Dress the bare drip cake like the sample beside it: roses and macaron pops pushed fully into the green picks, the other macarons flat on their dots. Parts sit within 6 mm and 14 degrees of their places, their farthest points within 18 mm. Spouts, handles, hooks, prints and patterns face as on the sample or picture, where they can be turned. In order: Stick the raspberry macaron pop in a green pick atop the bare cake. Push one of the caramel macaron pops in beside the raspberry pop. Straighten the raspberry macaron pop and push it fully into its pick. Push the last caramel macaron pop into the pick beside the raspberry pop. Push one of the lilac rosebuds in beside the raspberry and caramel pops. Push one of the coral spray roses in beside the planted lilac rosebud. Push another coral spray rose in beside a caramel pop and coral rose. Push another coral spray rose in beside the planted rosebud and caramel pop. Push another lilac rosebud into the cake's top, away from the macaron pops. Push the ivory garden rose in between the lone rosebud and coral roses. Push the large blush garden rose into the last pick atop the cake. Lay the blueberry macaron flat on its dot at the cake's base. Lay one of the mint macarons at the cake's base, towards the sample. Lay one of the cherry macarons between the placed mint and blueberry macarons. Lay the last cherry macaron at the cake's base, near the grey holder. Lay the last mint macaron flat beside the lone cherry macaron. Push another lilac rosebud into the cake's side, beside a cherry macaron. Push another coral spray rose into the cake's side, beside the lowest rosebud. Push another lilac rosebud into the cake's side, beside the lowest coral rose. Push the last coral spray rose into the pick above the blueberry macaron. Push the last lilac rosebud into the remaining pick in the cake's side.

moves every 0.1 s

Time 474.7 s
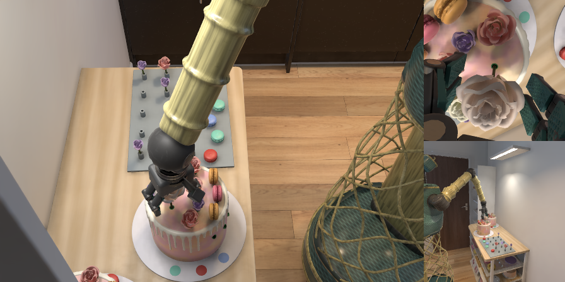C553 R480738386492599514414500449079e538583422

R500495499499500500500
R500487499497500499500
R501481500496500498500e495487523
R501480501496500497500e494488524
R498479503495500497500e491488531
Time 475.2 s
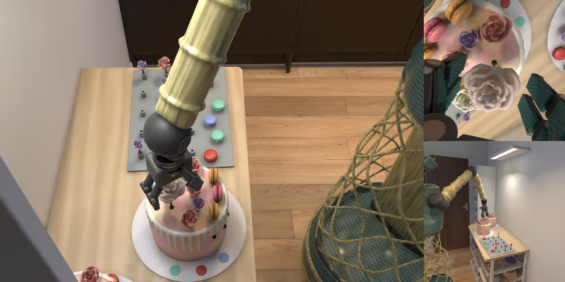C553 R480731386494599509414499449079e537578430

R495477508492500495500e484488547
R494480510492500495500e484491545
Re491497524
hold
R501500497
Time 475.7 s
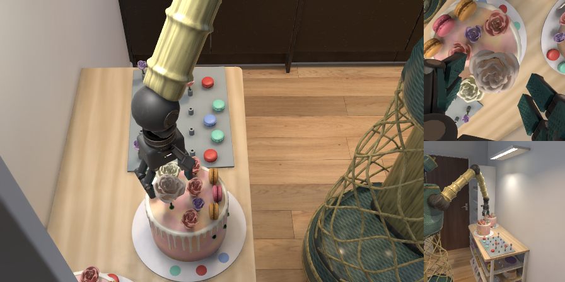C553 R478724389500600500414500449079e531574446

R501499498500500500460
R501499501500500500460
R500500502500500500460
R500500500500500500460
R500500498500500500465
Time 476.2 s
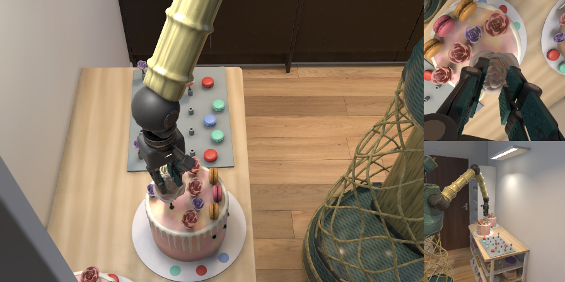C553 R478724389500600500414500449019e531574446

hold
hold
hold
R500505500
R501513500
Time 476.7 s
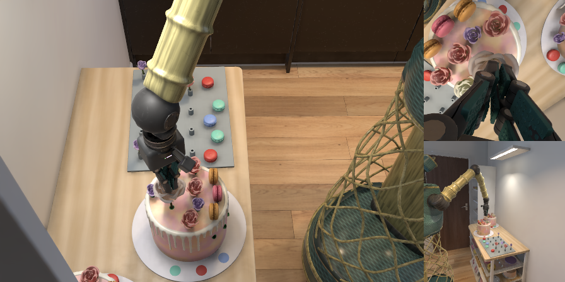C553 R478725389500600500414500449003e531575445

R501520500
R500523500
R500522500
R500518500
R501512501
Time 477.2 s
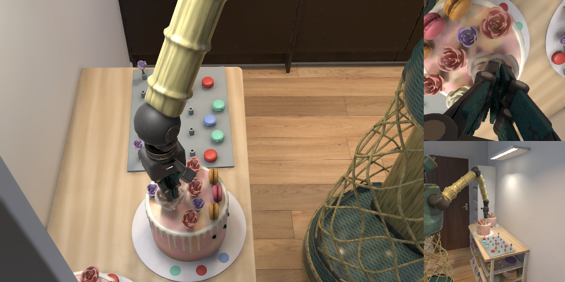C553 R478734389500600500414500449002e528580442

R501507501
hold
hold
hold
R500497500500500500510
R500488501
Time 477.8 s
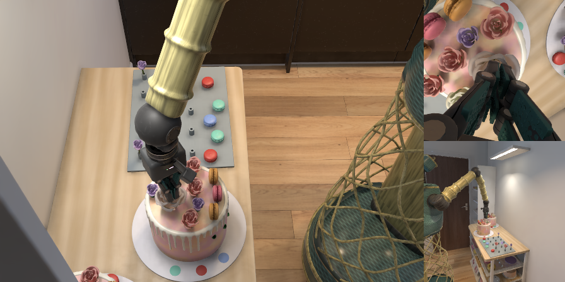C553 R478734389500600499414500449003e528581442

R502479504501500500500
R507475511501501501535
R517485525502502501500e514479512
R524498539503503501500e512481512
R526509546503504501500
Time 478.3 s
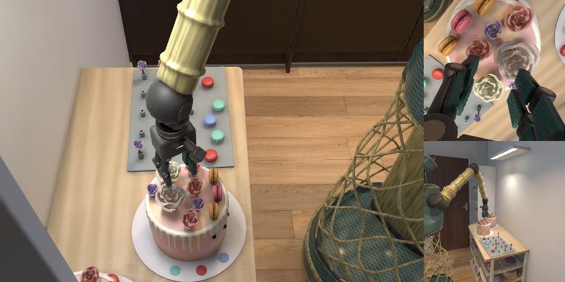C553 R484726400498600502413500451050e534571447

R527514546503503500500
R528516546503503500500
R527515545503503501500
R525516546503503501500
R524517547503503500500e500500501
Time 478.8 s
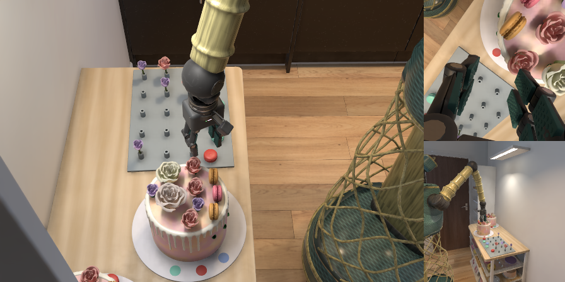C553 R498735425497600507410500457050e538566447

R520518548503503500500e496503502
R516518549503503501500e494506500
R511518550503503501500e491509501
R506518551503503501500
R500520551503504501500
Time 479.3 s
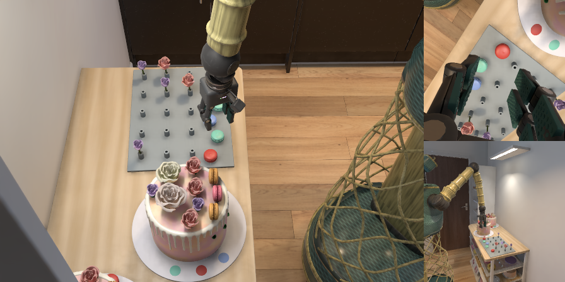C553 R506745453496599511407501462050e534570449

R496522550503504501500
R493529545503503501500
R494536539503503501500
R496541526502502502500
R499541514502502501500
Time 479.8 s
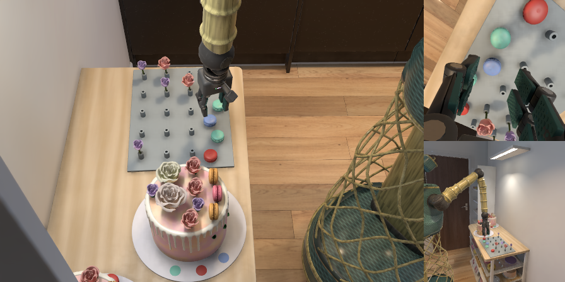C553 R503759474495599515405501467050e520587450

R500532506
R500519502
R500508501500500501500
hold
hold
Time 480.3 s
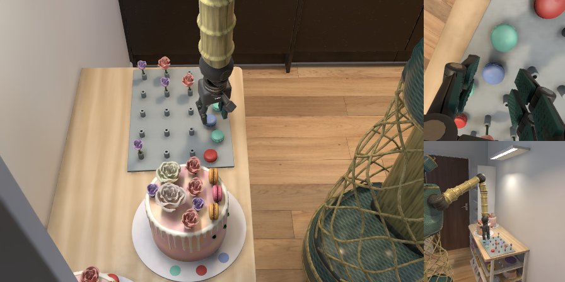C553 R503772477495598517405500468050e514597447

hold
R499506500
R499514502
R498523504
R498529505
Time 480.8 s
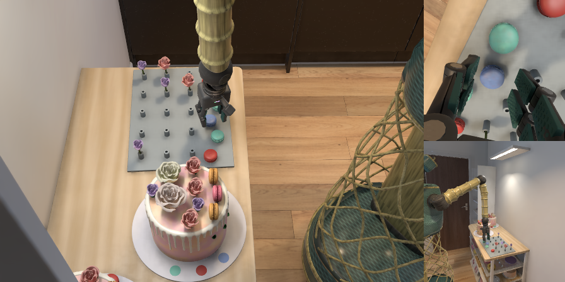C553 R502777478495598517405500468050e512603446

R498524504
R500514502
R501505500
hold
hold
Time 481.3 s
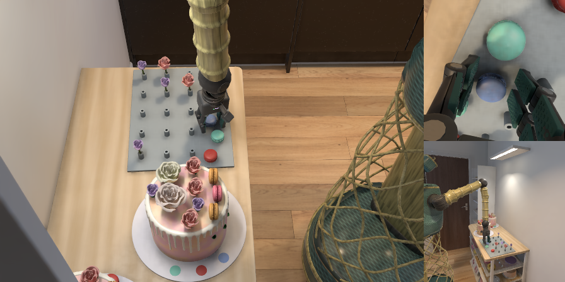C553 R501785479495598517405500468050e508611445

R500500500500500500492
hold
hold
hold
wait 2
R500500500
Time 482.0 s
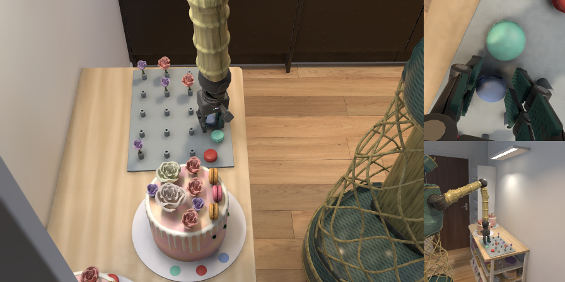C553 R501785479495598517405500468042e508611445

R500501500500500500497
hold
hold
hold
hold
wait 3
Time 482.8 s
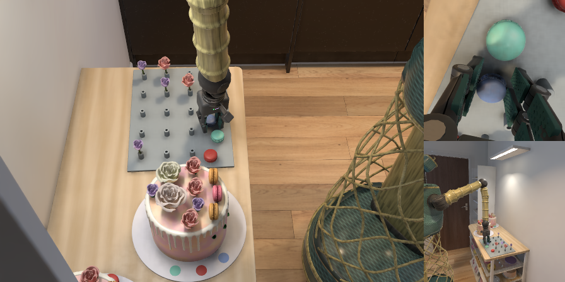C553 R501785479495598516405500468039e508611445

Re498499506
hold
Re498499506
hold
Re499499506
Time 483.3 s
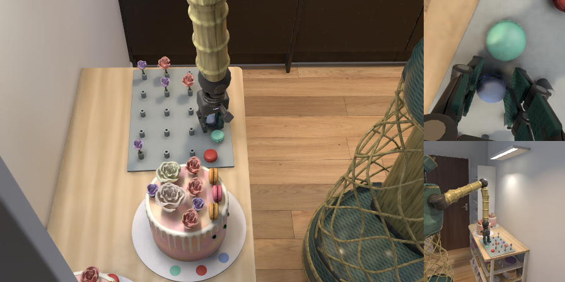C553 R501785479495598517405500468039e507611448

hold
Re498498507
R500499499
Re498499508
hold
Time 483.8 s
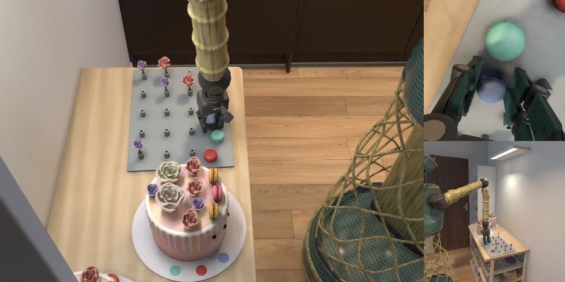C553 R501785479495598517405500468039e507610451

hold
Re499499507
hold
hold
Re498499509
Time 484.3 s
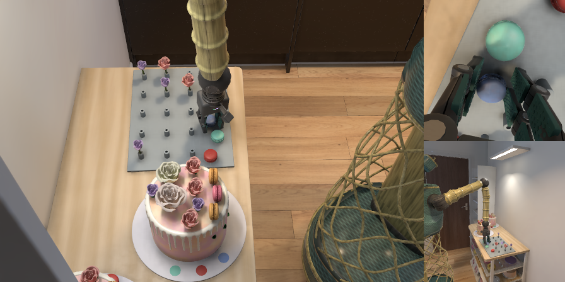C553 R501785479495598517405500468039e506610453

R500500499
hold
R501500499499500500500e497499512
Re497498515
Re498499512
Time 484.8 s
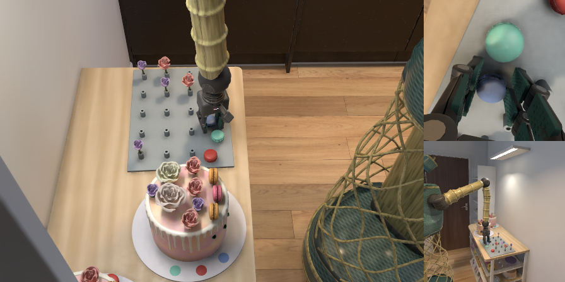C553 R501785479495599516405500468039e505609459

Re498499510
R499499499e498499511
Re498499512
Re498500514
R500500500500500501500
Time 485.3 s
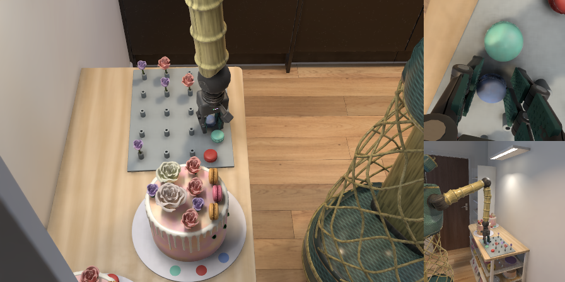C553 R501785479495598516405500468039e504609465

Re497500517
Re497500520
R500499500e497500522
Re497501525
Re497501528
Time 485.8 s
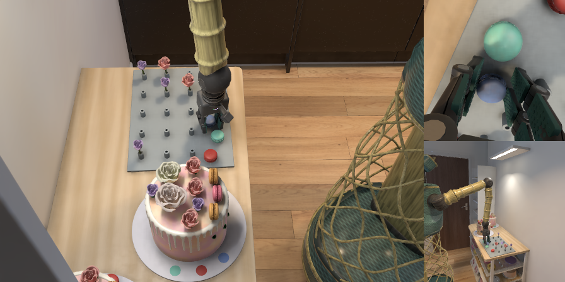C553 R501785479494598517405500468039e502609476

Re498503531
R500499499e498504535
R500497499e499503534
R500491499
R501484500
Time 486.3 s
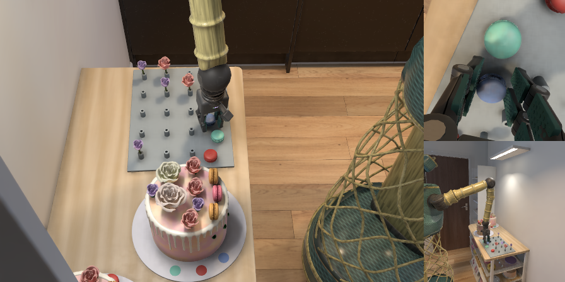C553 R501783479495598517405500468039e502609491

R500474499501500500500
R501467499502499500500e516465476
R501457499503498499500e522457479
R501450499503497499500e528452486
R503446497504497499500e531452498
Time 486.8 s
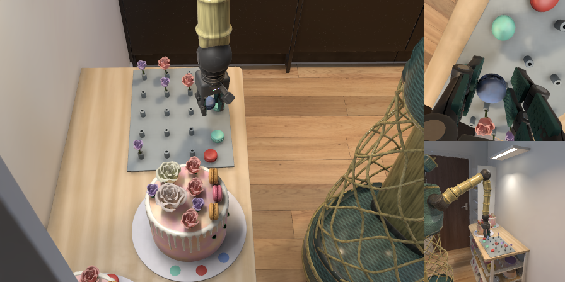C553 R502761479495598520406502466039e512589483

R507448492505497498500e530457510
R515456481505496498500
R523468471504495498500
R529484463504495498500
R533497459504495497500e505498456
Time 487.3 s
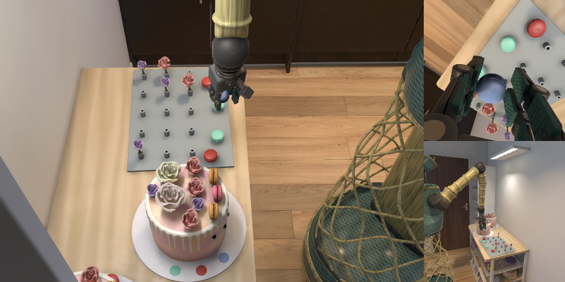C553 R513744465496596527409508459039e525572479

R534507458504495497500e502505448
R534511458503495498500
R534512459501496498500
R534511459500496498500
R534512459500496499500e508511452
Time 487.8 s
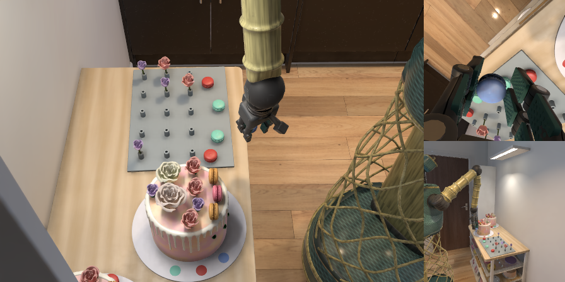C553 R529749445496595531413512452039e527577452

R533512458500496499500e512511450
R533512456499495499500e512512455
R530512456497495499500e511513461
R521513454496495499500e509514466
R511514451496495500500
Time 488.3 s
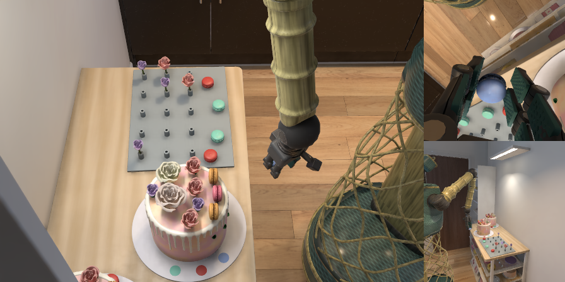C553 R546757418494596528419512443039e534583427

R498514449496495500500
R486514451496495500500
R473513455495495500500
R466512458495495501500e486518501
R464511460495496502500e488518500
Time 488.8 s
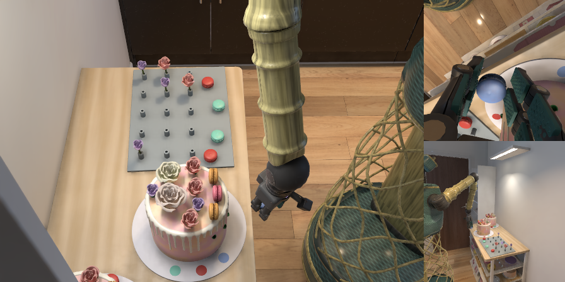C553 R535764393491597521424507435039e529594422

R464511459495496502500e487519502
R462511460495495501500e486522502
R462511462496495501500e487522500
R465511465496496502500e488523499
R471511470497497502500e490522498
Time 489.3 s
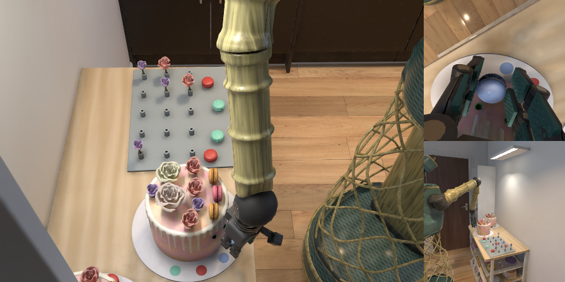C553 R517770372488598514430502429039e521607423

R482512483e494517497
R492512494499499501500e498511495
R498508500
hold
hold
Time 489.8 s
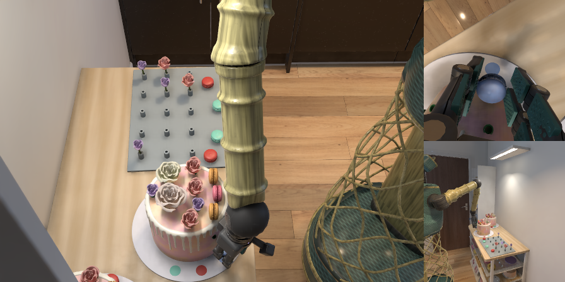C553 R514774369488598512431500428039e520612421

hold
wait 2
R500500501
hold
hold
R500502500
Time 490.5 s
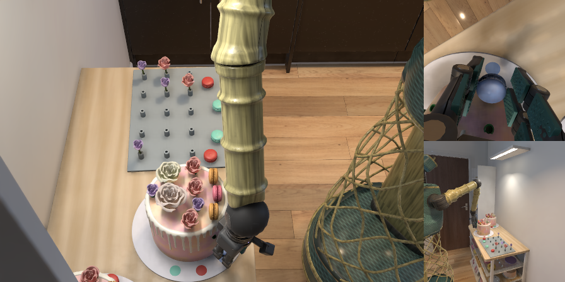C553 R514774369487598512431500428039e520612421

R499510502
R499519503
R499523503
R498521502499500500500
R500515502
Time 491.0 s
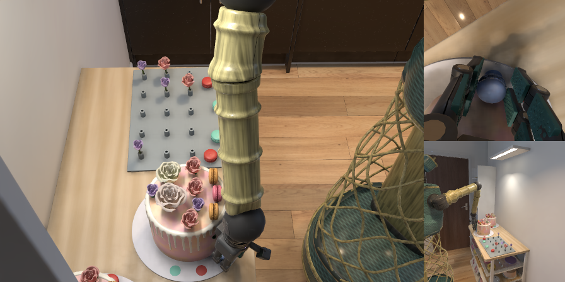C553 R513785371488599512431500428039e518619419

R500510501
R500507500e502505495
R500504500e502503496
R500501500e501501498
hold
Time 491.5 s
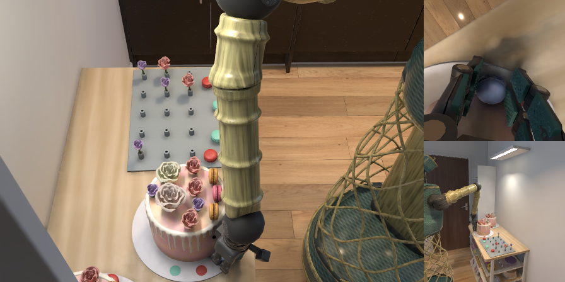C553 R513787371488599512431500428039e519622417

hold
R500500500500500500505
hold
hold
hold
R501499500
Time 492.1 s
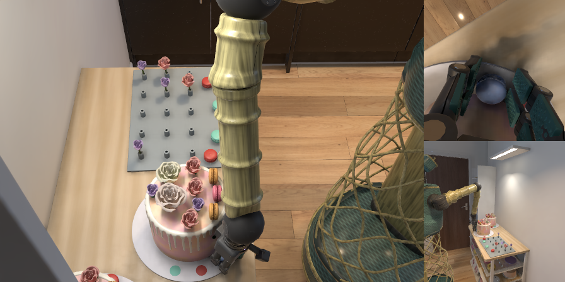C553 R513787371488599512431500428044e518622417

R501495499
R502489498
R502483498
R503479498
R502473498500501500500
